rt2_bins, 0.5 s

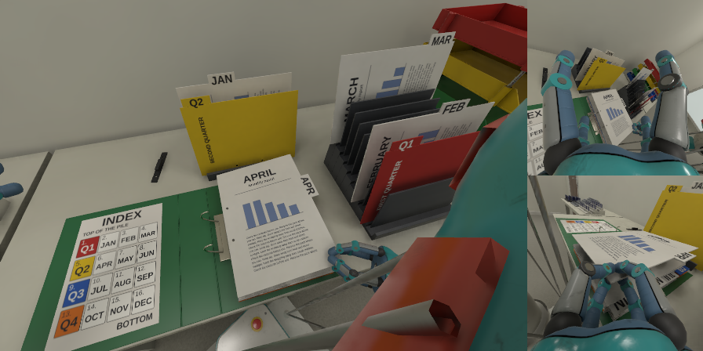R 138 -231 802, 85 53 -10, 38 -72 -58, 3, tips 0 -8 121, 7 0 122, 0 8 122, -6 0 122. L 450 90 1075, 31 -93 -18, 6 -17 98, 126, tips 0 73 123, 73 0 123, 0 -73 123, -73 0 123. Base. Head -40 52. Camera 133 -48 1215, 47 -40 -79, -64 -77 0

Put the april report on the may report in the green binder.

0 128 128 112 128 128 128 255 128 128 128 128 128 127 128 128 128 128 128 127 128 128 128 128 128 128 0 128 128 128 128 128 128 128 128 128 128 128 128 128 128 128 128 128
